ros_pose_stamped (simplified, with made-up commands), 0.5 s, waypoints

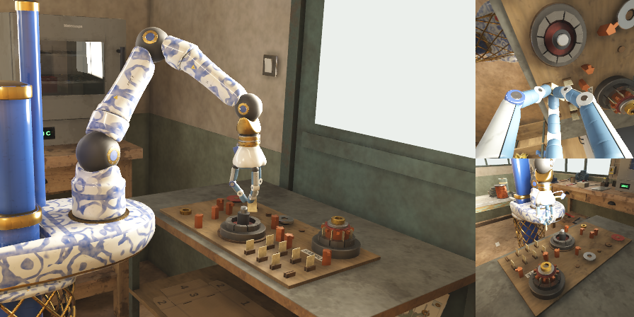R 411 -211 150, 5 -5 -100, 70 -71 7, 3, tips 0 -15 147, 6 2 146, -6 1 146. Base. Camera -486 -1284 583, 60 76 -23, 79 -61 5
pose: {position: {x: 0.4107, y: -0.2109, z: 0.1501}, orientation: {x: 0.926, y: 0.376, z: 0.013, w: 0.031}}
gripper: {position: 0.0028}
thumb: {thumb_x: 0.0000, thumb_y: -0.0154, thumb_z: 0.1467}
index: {index_x: 0.0060, index_y: 0.0016, index_z: 0.1457}
middle: {middle_x: -0.0064, middle_y: 0.0014, middle_z: 0.1459}
base: {forward: 0.0000, left: 0.0000, turn_left: 0.000}

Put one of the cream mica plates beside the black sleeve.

pose: {position: {x: 0.4339, y: -0.1020, z: 0.1309}, orientation: {x: 0.979, y: 0.197, z: 0.006, w: 0.044}}
gripper: {position: 0.0082}
thumb: {thumb_x: 0.0000, thumb_y: -0.0152, thumb_z: 0.1466}
index: {index_x: -0.0114, index_y: 0.0002, index_z: 0.1360}
middle: {middle_x: 0.0094, middle_y: -0.0005, middle_z: 0.1370}
base: {forward: 0.0002, left: 0.0000, turn_left: 0.000}
